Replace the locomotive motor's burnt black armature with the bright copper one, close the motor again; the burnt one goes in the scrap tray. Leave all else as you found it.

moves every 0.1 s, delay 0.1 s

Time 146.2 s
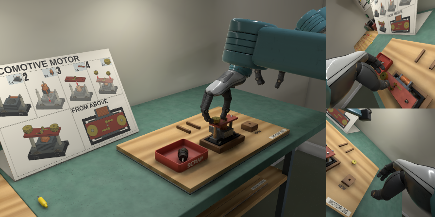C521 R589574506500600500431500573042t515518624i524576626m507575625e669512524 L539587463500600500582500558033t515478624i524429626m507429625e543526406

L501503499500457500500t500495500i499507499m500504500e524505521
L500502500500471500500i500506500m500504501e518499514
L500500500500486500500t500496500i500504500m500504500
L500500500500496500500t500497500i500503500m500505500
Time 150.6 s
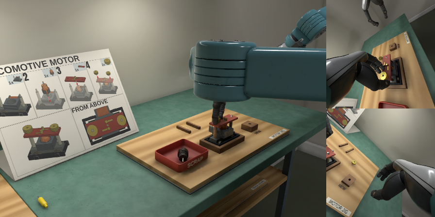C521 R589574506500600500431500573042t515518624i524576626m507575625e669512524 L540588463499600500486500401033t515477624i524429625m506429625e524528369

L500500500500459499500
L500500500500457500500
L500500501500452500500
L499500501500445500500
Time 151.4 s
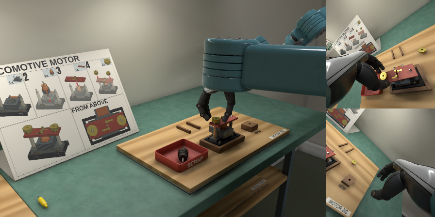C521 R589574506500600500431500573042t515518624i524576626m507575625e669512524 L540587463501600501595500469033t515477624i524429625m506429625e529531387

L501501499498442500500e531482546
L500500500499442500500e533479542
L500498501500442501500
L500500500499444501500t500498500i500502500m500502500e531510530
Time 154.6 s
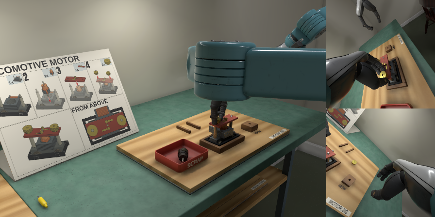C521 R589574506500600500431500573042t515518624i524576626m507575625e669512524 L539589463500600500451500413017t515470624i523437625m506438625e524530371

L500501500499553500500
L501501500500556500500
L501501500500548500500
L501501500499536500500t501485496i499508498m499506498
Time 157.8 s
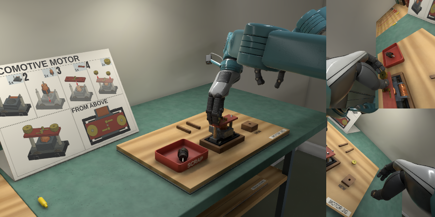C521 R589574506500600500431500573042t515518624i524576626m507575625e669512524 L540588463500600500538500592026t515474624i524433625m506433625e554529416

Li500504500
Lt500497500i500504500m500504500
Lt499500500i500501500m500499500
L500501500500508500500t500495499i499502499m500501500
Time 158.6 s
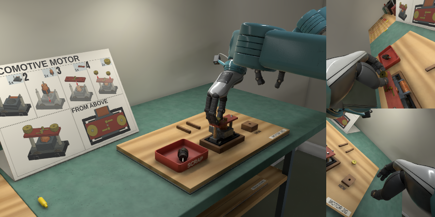C521 R589574506500600500431500573042t515518624i524576626m507575625e669512524 L540589463500600499568501573018t516470624i524436625m506437624e549528413

L500500500500557500500t501487496i499507498m500505498e472481469
L500501500500557499500t501485495i499508498
L500501500500557499500t501484495i499509497m500506498
L500500500500557500500t501483495i499510497m500508498
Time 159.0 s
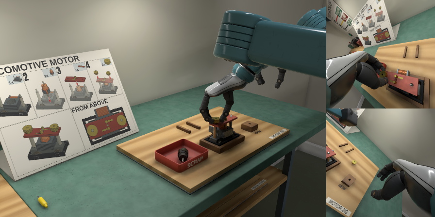C521 R589574506500600500431500573042t515518624i524576626m507575625e669512524 L540589463500600500599500486017t516469623i524437625m506437624e534521395

L500501500500558500500
L500501500500558499500e481496455
L501501500500557499500
L501501501500551500500
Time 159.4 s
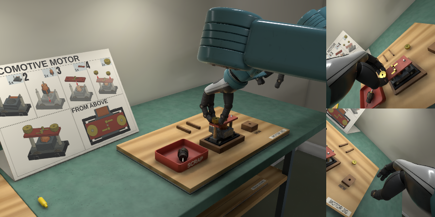C521 R589574506500600500431500573042t515518624i524576626m507575625e669512524 L540589462500600500562500422017t515470624i524438625m506438625e527520381

L501501500500543499500
L501501500500537499500e498495490
L500501501500535500500
L500500501500533500500
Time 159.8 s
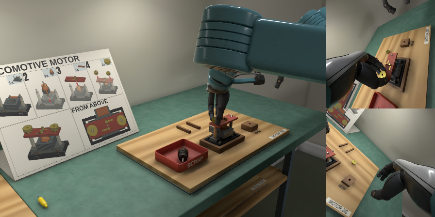C521 R589574506500600500431500573042t515518624i524576626m507575625e669512524 L539589462500600500498500400016t515470624i524438625m506438625e525518371

L501500501500532500500e497528498
L501500501500533500500e499539503
L500501501500538500500e503545512
L500501501500545500500e510541525
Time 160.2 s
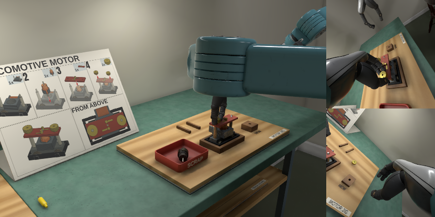C521 R589574506500600500431500573042t515518624i524576626m507575625e669512524 L539589463500600500456500410017t515470624i524438625m506438625e524528371

L500501500499551500500
L501501500499555500500
L501501500500552500500
L501500500500542500500e525491547
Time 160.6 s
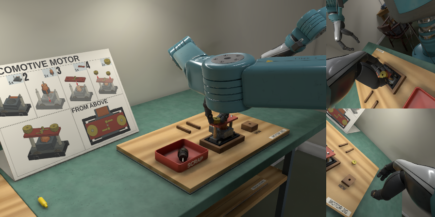C521 R589574506500600500431500573042t515518624i524576626m507575625e669512524 L539589463500600501407500465016t516470624i524438625m506438625e530539386

L501500499499528501500t501490497i499505498m500504498
Lt500499500i500501500m500501500
L501499499499497501500t500501500i500499500m500499500
L500497500499483501500t500501500i500498500m500498500
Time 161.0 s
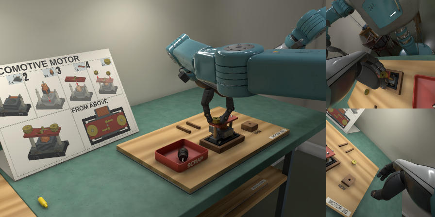C521 R589574506500600500431500573042t515518624i524576626m507575625e669512524 L540589463500600501400500494019t516472624i524437625m507438625e537537399

L500497500499469500500t500501500i500497500m500497500
L499499499500455500500t500501500i500497500m500497500e474501452
L499500499500448500500t500505499i500494500m500493500
L500499499500448500500t500504500e482490454
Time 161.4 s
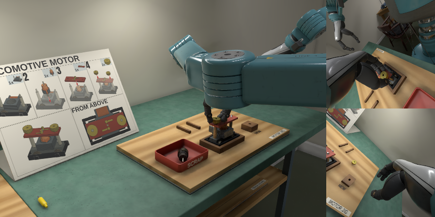C521 R589574506500600500431500573042t515518624i524576626m507575625e669512524 L539588463499600500416499446024t516474624i524434625m507434625e530538386

L501499500501451500500e487481464
L500499500501456500500
L500499500501461499500i499499500
L500500500501463499500
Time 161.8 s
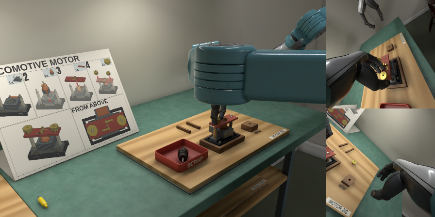C521 R589574506500600500431500573042t515518624i524576626m507575625e669512524 L540588463500600499476499403033t515478624i524430625m507429625e524529370

L500501500500461500500e499498496
L500500500500458500500
L500500501501455500500
L500499501501450500500
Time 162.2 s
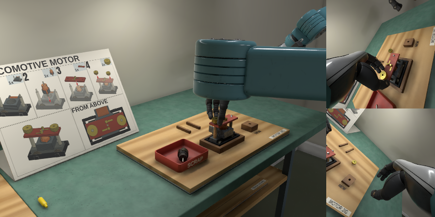C521 R589574506500600500431500573042t515518624i524576626m507575625e669512524 L540588462500600500536500407033t515478624i523429625m507429625e524529371

L500499501500444500500e511503537
L500500501500442500500
L500500500499442501500e521505548
L500500500499442501500
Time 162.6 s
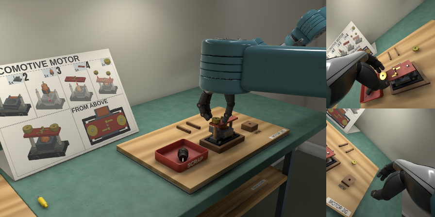C521 R589574506500600500431500573042t515518624i524576626m507575625e669512524 L540588463501600501589499455033t515478624i523429625m507429625e528531383

L501500500499442500500e528493546
L501502499498442500500e532476545
L500499500499442501500e533482540
L500498501500442501500
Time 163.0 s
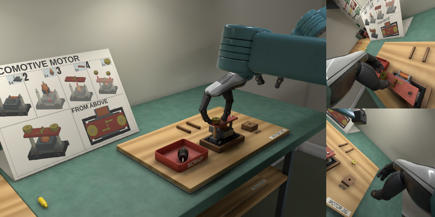C521 R589574506500600500431500573042t515518624i524576626m507575625e669512524 L540588463500600500592500539033t515478624i523429625m507429625e539528403

L500500500500446500500t500496500i500503500m500503500e529510527
L501503499499457500500t500495500i500508500m500504500e526505521
L500502499500471500500t500495500i500504500m500504500e518499516
L500501500500485500500t499495500i500504500m500504500
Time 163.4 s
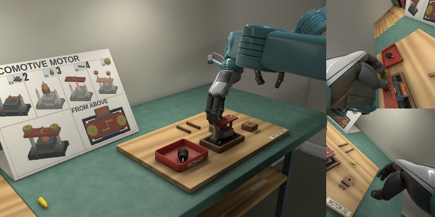C521 R589574506500600500431500573042t515518624i524576626m507575625e669512524 L540589463500600500544500590025t516474624i524434625m507432625e552529415

Lt499496500i500503500m500504500
Lt500499499i500499500m500499500
Lt501492498i500502499m500502499
L500500500500504500500t501485496i499506498m500505498
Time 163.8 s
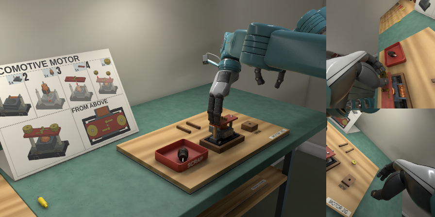C521 R589574506500600500431500573042t515518624i524576626m507575625e669512524 L540589463500600500536500593020t515471624i524435625m507435625e554529417

L499501499500514500500t501485496m499506498
L499501499500526500500i499507498m499506498e483497487
L499501499500539500500e476500480
L499500500500549500500m500504499
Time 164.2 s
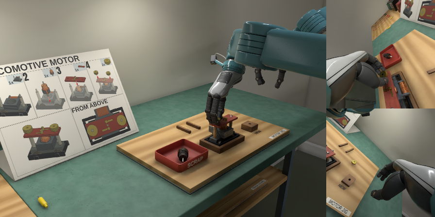C521 R589574506500600500431500573042t515518624i524576626m507575625e669512524 L540589463500600500561500580017t515469624i524436625m506437624e551528414

L499500500500553500500t501488496i499506499e473486472
L499501500500554500500
L499501500500554500500
L499501500500555499500t500488497
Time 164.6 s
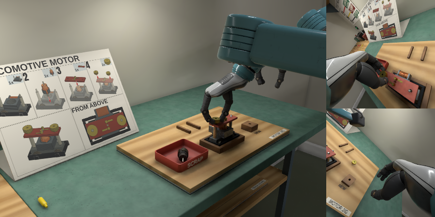C521 R589574506500600500431500573042t515518624i524576626m507575625e669512524 L540589463499600500600501504017t516469624i523436625m506437624e537523399

L500501500500555499500
L500500500500551500500e479493459
L500500500500541500500t497489497
L499500500500529500500
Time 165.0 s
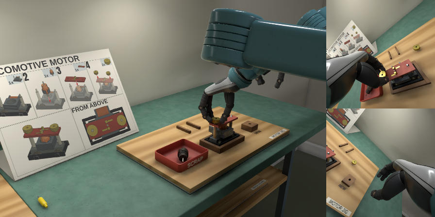C521 R589574506500600500431500573042t515518624i524576626m507575625e669512524 L540589462500600500581500442017t519469624i523436625m505437625e530521386

L499500500500515500500
Lt494489496
hold
hold
Lt497493498i500503499m501503499
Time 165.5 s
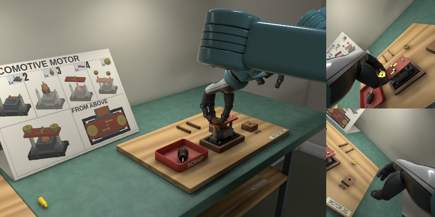C521 R589574506500600500431500573042t515518624i524576626m507575625e669512524 L540589463500600500569500427017t517469624i523437625m506436625e527520380

Lt500498500i500501500m500501500
Lt501500500i500499500m500499500
Lt501501500i500498500m500498500
Lt500501500i500498500m500497500
Lt500502500i500497500m500497500
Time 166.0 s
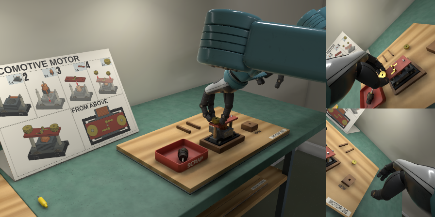C521 R589574506500600500431500573042t515518624i524576626m507575625e669512524 L540589463500600500569500427021t518471624i524435625m506435625e527520380

Lt499505500i500495500m500495500
Lt498506500
Lt498504500i500497500
hold
